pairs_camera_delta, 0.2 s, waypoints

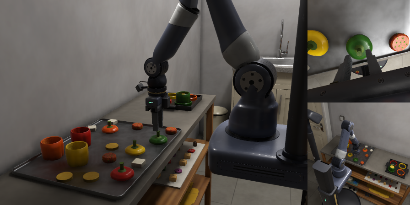R 16 87 1094, 3 96 28, 38 -27 88, 32. Base. Camera 461, -3 -96 -28

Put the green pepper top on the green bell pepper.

position x=+0 y=+10 z=+4 | base forward=+0 left=+0 turn_left=+0.0
